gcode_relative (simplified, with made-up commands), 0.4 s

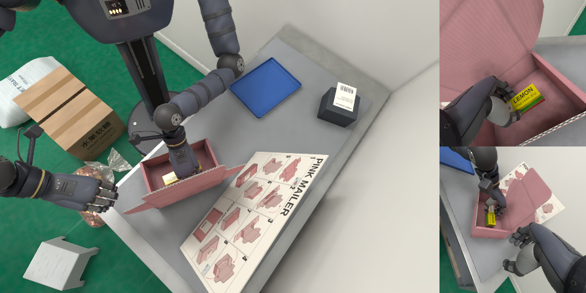R 518 -253 1017, 4 8 -100, 55 83 9, 40, tips 15 19 124, 21 74 125, 4 74 125, -13 75 122, -27 77 109. L 531 -42 903, -1 0 -100, -100 6 1, 29, tips 16 -26 124, 21 -70 125, 4 -70 125, -13 -68 122, -27 -68 109. Camera 716 -47 1617, -28 21 -94, 44 90 7

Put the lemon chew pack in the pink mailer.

T1 G91 G1 X0.0 Y0.0 Z0.0 A0.0 B0.0 C0.0 S39.9
T2 G91 G1 X0.2 Y-0.4 Z-2.6 A0.0 B0.0 C0.0 S34.5
T2 M100 (thumb) 0.7 14.8 3.2
T2 M100 (index) 1.0 -10.3 2.3
T2 M100 (middle) -0.1 -6.1 1.2
T2 M100 (ring) -0.4 -5.9 1.0
T2 M100 (little) 0.0 -3.2 0.0
